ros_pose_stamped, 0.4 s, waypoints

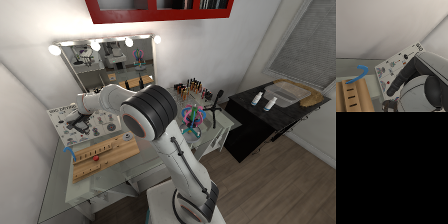R 584 472 234, 2 9 -100, 60 79 8, 1, tips 21 50 177, 23 83 178, 9 62 105, -14 57 94, -30 56 84. Base. Camera 19 130 801, 68 -25 -69, -34 -94 0
pose: {position: {x: 0.5844, y: 0.4716, z: 0.2340}, orientation: {x: -0.318, y: -0.947, z: -0.044, w: 0.005}}
gripper: {position: 0.0011}
thumb: {thumb_x: 0.0211, thumb_y: 0.0500, thumb_z: 0.1767}
index: {index_x: 0.0228, index_y: 0.0829, index_z: 0.1782}
middle: {middle_x: 0.0092, middle_y: 0.0620, middle_z: 0.1051}
ring: {ring_x: -0.0139, ring_y: 0.0574, ring_z: 0.0941}
little: {little_x: -0.0302, little_y: 0.0556, little_z: 0.0841}
base: {forward: 0.0000, left: 0.0000, turn_left: 0.000}

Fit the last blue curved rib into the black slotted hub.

pose: {position: {x: 0.5929, y: 0.5777, z: 0.1958}, orientation: {x: -0.085, y: -0.995, z: -0.049, w: 0.019}}
gripper: {position: 0.0013}
thumb: {thumb_x: 0.0210, thumb_y: 0.0501, thumb_z: 0.1767}
index: {index_x: 0.0228, index_y: 0.0826, index_z: 0.1779}
middle: {middle_x: 0.0092, middle_y: 0.0619, middle_z: 0.1049}
ring: {ring_x: -0.0141, ring_y: 0.0575, ring_z: 0.0934}
little: {little_x: -0.0302, little_y: 0.0561, little_z: 0.0837}
base: {forward: 0.0000, left: -0.0001, turn_left: 0.000}
